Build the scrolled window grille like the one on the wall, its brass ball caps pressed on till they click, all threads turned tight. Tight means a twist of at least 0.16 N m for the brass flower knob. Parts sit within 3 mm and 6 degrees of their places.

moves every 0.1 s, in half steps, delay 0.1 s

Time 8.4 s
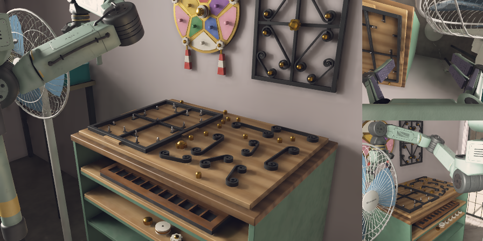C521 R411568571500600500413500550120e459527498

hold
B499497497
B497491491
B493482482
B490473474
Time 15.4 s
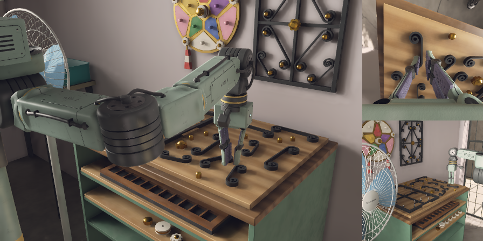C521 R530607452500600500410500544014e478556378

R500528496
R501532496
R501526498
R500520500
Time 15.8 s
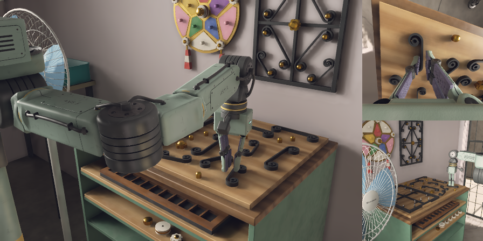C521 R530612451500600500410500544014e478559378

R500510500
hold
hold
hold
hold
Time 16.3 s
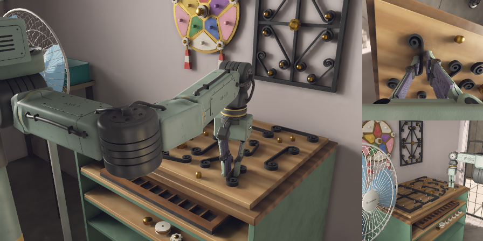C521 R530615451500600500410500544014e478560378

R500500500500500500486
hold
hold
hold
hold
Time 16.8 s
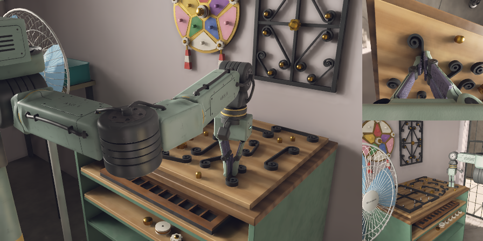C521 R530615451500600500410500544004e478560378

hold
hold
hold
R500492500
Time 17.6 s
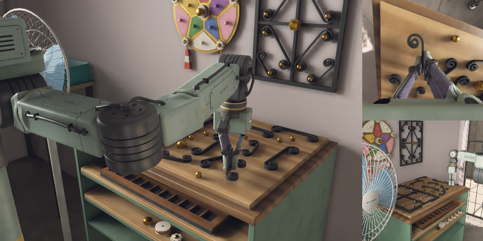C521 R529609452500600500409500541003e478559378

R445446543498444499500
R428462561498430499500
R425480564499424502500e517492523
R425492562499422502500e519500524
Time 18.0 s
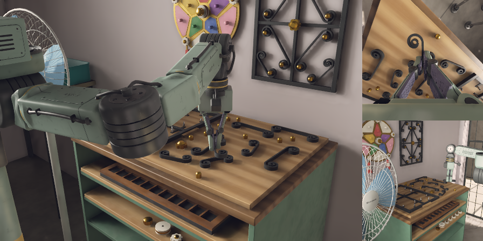C521 R517599462501600500400501500003e479553380

R431498559501422503500e520504527
R433500558502422501500e519496529
R431502557500420500500e518472532
R432500556500422500500e519474535
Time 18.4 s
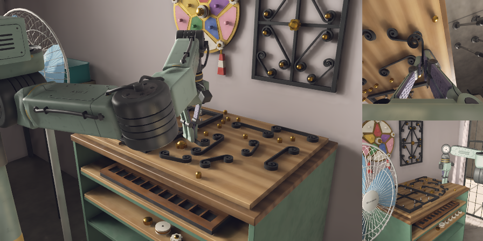C521 R503599474501600500416501445003e483553386

R433500554499422502500e523492541
R431500559501420503500e528504551
R427498562500420500500
R425500564500424500500
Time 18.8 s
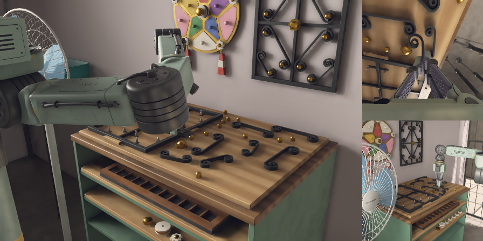C521 R488599486500600500459500409003e488549395

R422504565500428500500
R429512559501440503500e525510569
R444522545501456503500e517508558
R463530529502472501500
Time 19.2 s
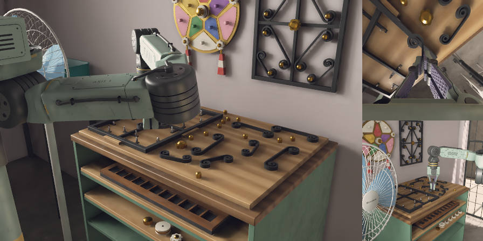C521 R473600498500600500506500400003e494551410

R484532513500486500500
R497526503
R502518501
R503510499
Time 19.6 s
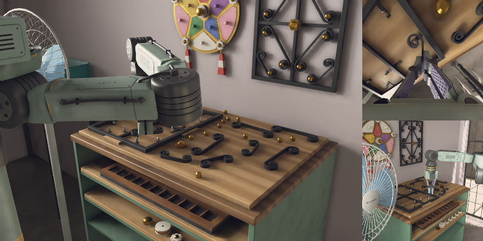C521 R470606501500600500516500401003e496554415

hold
hold
R500500500
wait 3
R498502499
R497506501502498501500
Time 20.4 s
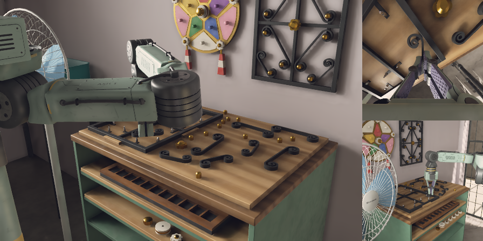C521 R470608501500600500516500401003e496555415

R497508501
R500510500
R500510500
R500510500
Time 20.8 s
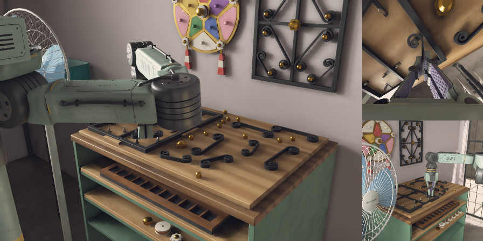C521 R469610501500600501516501401003e496556415

R500510500
R500510500
R500510500
R500510500
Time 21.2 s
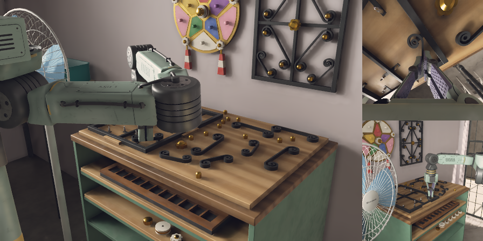C521 R469612501500600500516501401003e496558415

R500510500
R500510500
R500508500
R500504500
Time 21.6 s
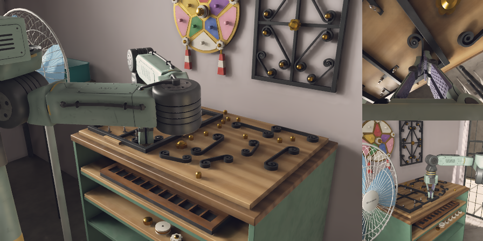C521 R469614501500600501516501401003e496559415

hold
hold
R500504500498500499510
R500504500500500500508
hold
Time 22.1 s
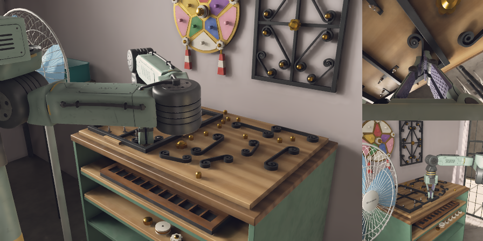C521 R469614501500600500516500401003e496559415

hold
hold
hold
R500492500e499484502
R500482500e499480502
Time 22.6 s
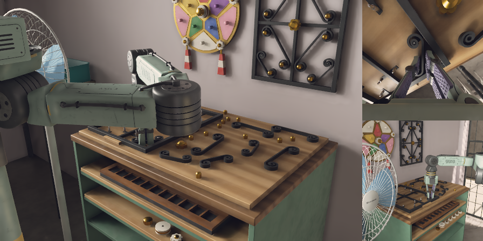C521 R469614501500600501516501401014e496559414

R501466496500504500500e498478499
R508450490500510500500
R521446474500522500500
R540456451500534500500
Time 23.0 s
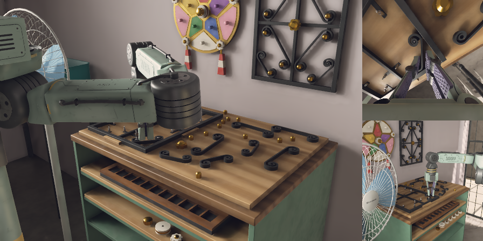C521 R470609501500600501515501401014e495555414

R556470431498544499500
R562484421500552500500e463494411
R565496418500554500500e457496409
R561502423500548500500e458502420
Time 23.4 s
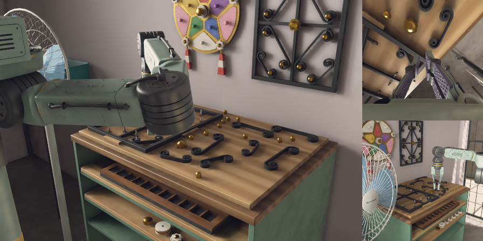C521 R480601487500600501483501401014e490552398

R550512435498536499500e465506440
R535524453498524499500
R520530475498514499500
R508528490
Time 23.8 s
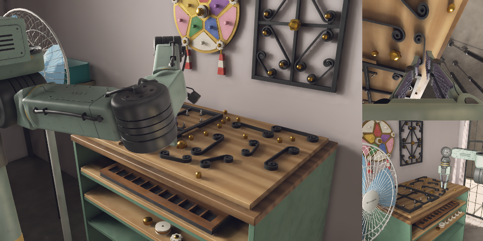C521 R491603474500600501457501410014e482554384

R503520499
R500512500
R500506500
hold
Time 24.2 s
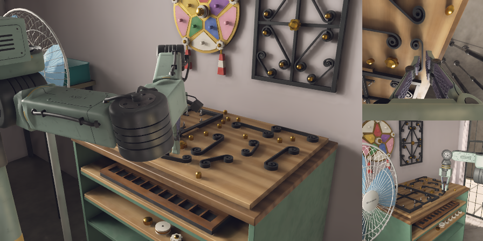C521 R492608473500600500454500411014e482556383

hold
hold
R497516501
R497530503
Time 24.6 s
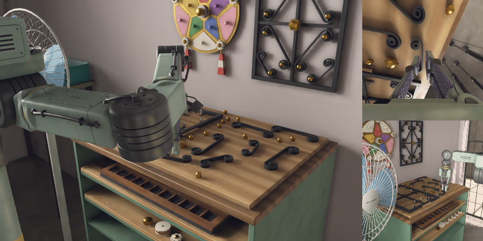C521 R492608473501600500455500411014e482557383

R497532501
R500526500
R500514500
hold
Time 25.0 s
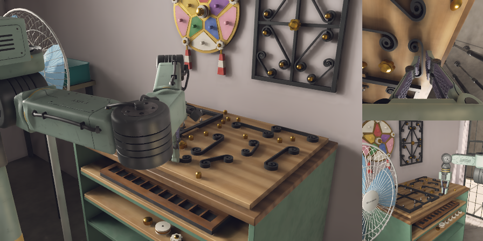C521 R492614473501600500455500411014e482560383

hold
R500500500500500500486
hold
hold
hold
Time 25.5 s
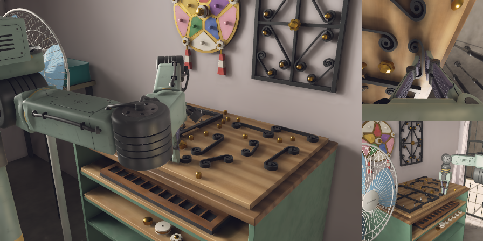C521 R492615473501600500455500411008e482560383

hold
hold
hold
hold
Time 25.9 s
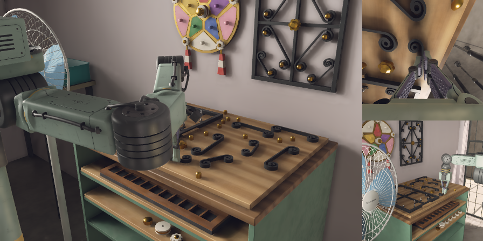C521 R492615473501600500455500411004e482560383

R500498500
R500486500
R499468502e501480498
R493450508500506500500e505468508
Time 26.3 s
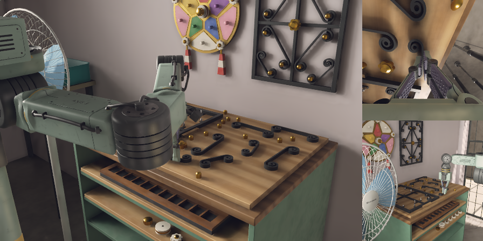C521 R492614473501600500455500411003e482560383

R480438520500514500500e512462519
R455442545500524500500e525460541
R433454569499534502500e537454567
R419472585499542502500e543456591
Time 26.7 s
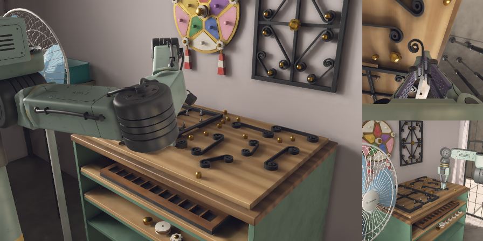C521 R487602477501600500446501416003e484553388

R414488592502548501500e540460605
R412498593502552501500e535462611
R409500594502554501500e527462626
R409500594502556501500e519464627
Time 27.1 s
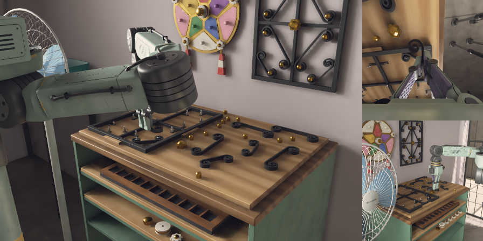C521 R470599496501600500421500438003e493543409

R408500596502556501500e509464634
R411500595502554501500e497464633
R412500593502550501500e487468632
R418502587502544501500e478474622
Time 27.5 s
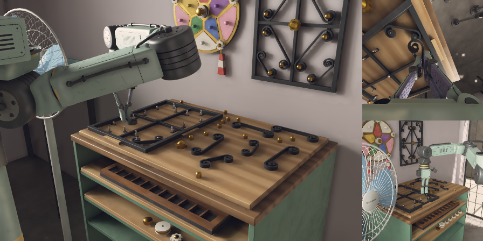C521 R450599516501600499404501473003e495535438

R422504582502538501500e474486614
R439516565502528501500e474496591
R456528548502520501500e482506564
R477534526e491512535
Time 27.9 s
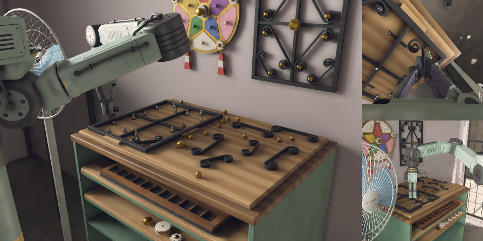C521 R436599531501600499400501498003e489531462

R493532508502504501500e500514513
R502522501
R502512501
R500506500
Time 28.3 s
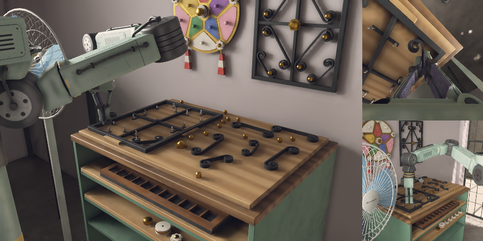C521 R431606535501600500400501505003e488534467

hold
hold
R500500500
R502504501
R501510503
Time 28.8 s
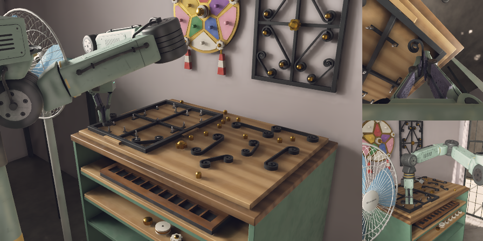C521 R431607536500600500400500505003e489534467

R501510503
R499510502
R500510500
R500512500
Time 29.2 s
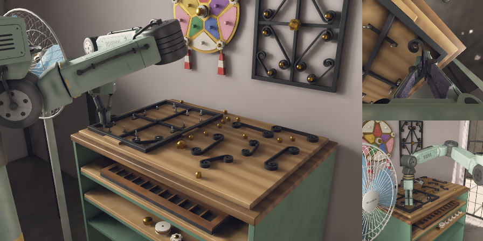C521 R431609536500600500400500505003e489535467

R500510500
R500510500
R500512500
R500516500
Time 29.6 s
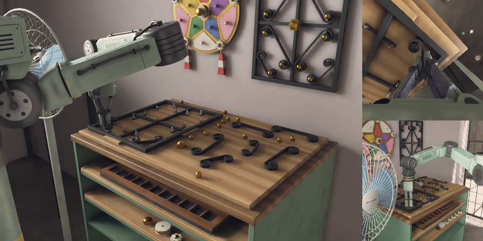C521 R431611536501600500400501505003e489536468

R501518498
R500518500
R500508500
hold
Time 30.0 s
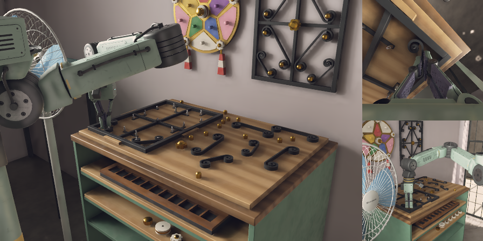C521 R432614536501600500400501505004e489538468

R500504500
hold
R500500500500500500500
hold
